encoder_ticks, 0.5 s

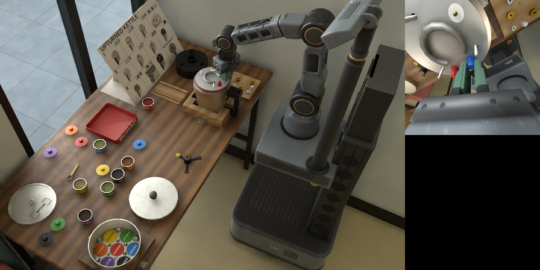R joints -1 -2 123 0 60 30, 391 9 202, -2 1 -100, -48 -88 0, 11. Torso joints 432. Base. Camera -59 1211 1420, 26 -57 -78, -91 -42 0
2032,2026,3442,2053,2736,2387,11,432,0,0,2048

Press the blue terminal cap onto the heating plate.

2033,2025,3439,2054,2741,2387,0,432,0,0,2048
